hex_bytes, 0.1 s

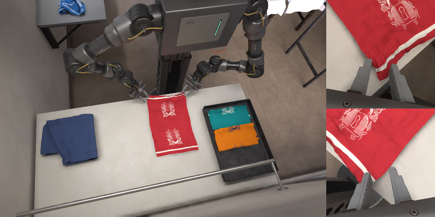R -30 1244 614, 54 81 -23, -50 9 -86, 30. L 234 1244 666, -43 81 -39, -78 -12 61, 30. Base. Camera 2089, 6 91 40, 100 -7 0

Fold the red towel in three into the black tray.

7F282C7CC7F98067ECAED7F47DB7C4817812823AE2800800800
